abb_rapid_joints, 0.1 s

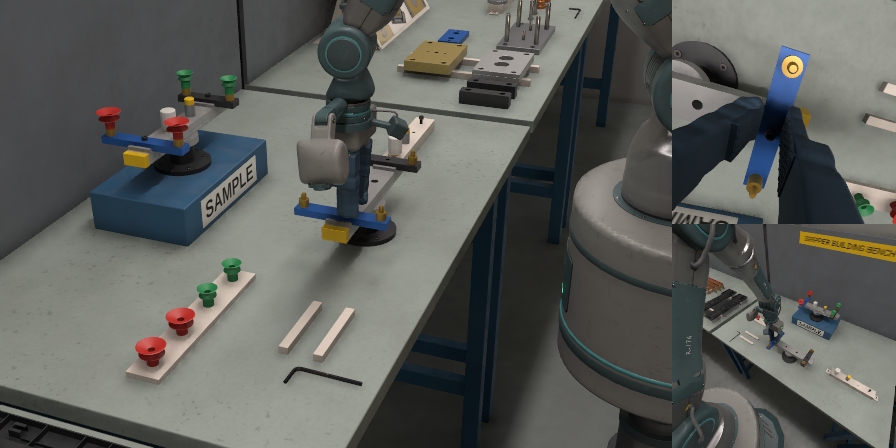R joints -11 30 119 1 31 12, 489 93 102, 0 1 -100, 2 100 1, 20. Torso joints 244. Base. Camera 52 1275 744, 32 -82 -47, -93 -35 -1
MoveAbsJ [-11.3,30.0,118.8,0.6,31.0,11.8], vmax, fine, tool0;
g_MoveTo 19.6;
Set_torso [243.9];
Set_base [0.0,0.0,0.0];

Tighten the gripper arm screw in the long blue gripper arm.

MoveAbsJ [-11.1,30.0,118.9,0.6,31.0,11.6], vmax, fine, tool0;
Set_base [0.1,0.2,0.0];
